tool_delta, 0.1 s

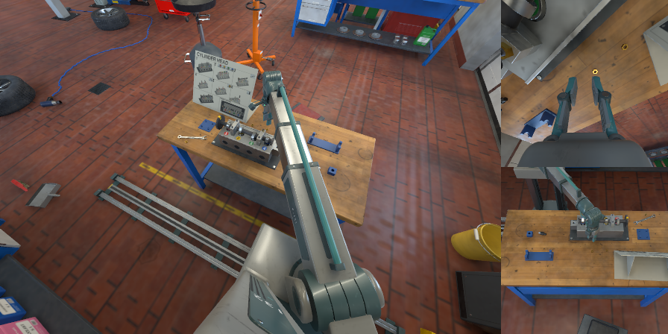R 90 658 674, 0 100 0, -44 0 90, 26. Base. Head 27 60. Camera 777, 0 87 50, 100 0 0

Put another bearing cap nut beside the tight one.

R478525538500500455500 B500500500 E500500
